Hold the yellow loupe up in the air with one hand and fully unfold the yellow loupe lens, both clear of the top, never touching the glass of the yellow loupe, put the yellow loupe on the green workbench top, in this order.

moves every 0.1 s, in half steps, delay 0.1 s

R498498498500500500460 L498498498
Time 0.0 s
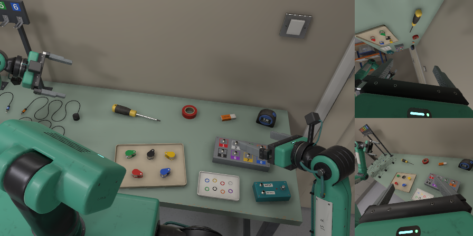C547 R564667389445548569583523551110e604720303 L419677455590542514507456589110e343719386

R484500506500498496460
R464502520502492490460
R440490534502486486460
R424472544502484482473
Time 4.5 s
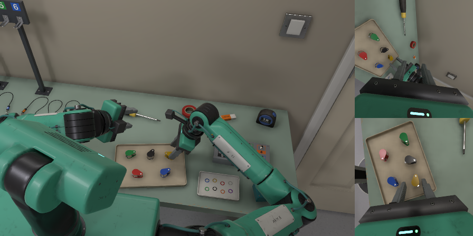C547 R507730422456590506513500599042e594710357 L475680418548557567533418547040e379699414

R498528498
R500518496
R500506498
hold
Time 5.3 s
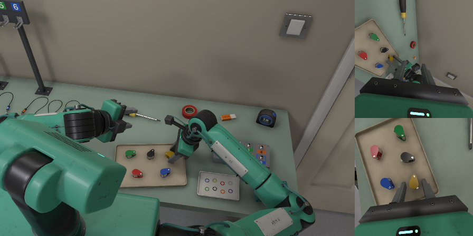C547 R508736422456590506514500599039e594711355 L475680418548557567533418547040e379699414

hold
R500498498
R500496498 L500498498502498500496
R500480498504500496500 L508498496508498496500
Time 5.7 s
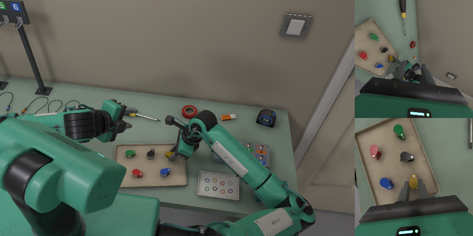C547 R508736422456590506514500599023e594711355 L475680418548557567532418546036e379699414

R502458500506500492500 L520500494516496494500
R506432502508498490500 L530504488524496492500
R510412504510496490500 L538504482528496492500e532506502
R508402506510494496500 L540506478532496494500e536502504
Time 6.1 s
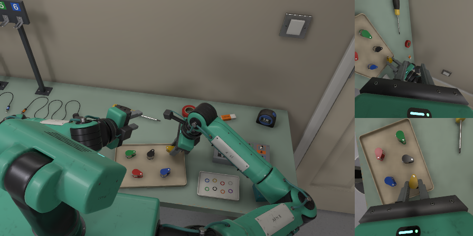C547 R509723423462592511512493599023e595705360 L481681416548542577527410533036e385701414

R504400510508494504500 L542506478534498494500e534504502
R498400514504492512500 L542510488532502494500e526522492
R492402518504490520500 L544512502532504496500e518540484
R488408516502490526500 L544512520532504498500e510554476
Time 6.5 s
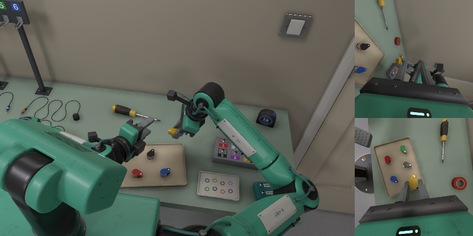C547 R510701426454588513507489599023e594698365 L491684414550521584523403510036e391705413

R486416512500490530500 L544508532532506498500e498538480
R488436508500492526500 L536504534526506498500
R492460504500496518500 L522500530518504500500
R496478500 L510498518
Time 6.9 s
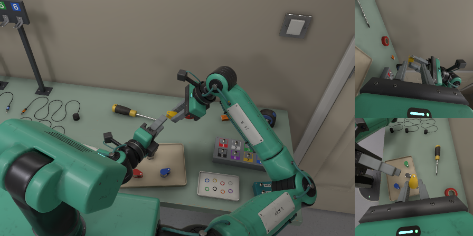C547 R508687428438578510503490599023e593697367 L500685421553504585523403491036e391710411

hold
L498496498
hold
hold
hold
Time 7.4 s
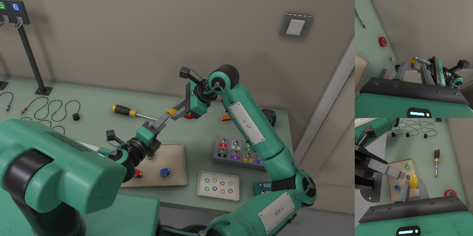C547 R508686428437577510504490599023e593697367 L500685422553504585523403490036e391710411

L504498514
L508496528500502498500e490490504
L512498532e492488506
L514500528
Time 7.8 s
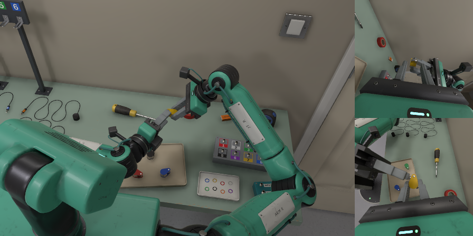C547 R508686428438577510504490599023e593697367 L502685427553503584522403490036e390708412

L512500520
L506498510
R496498498 L502498504
hold
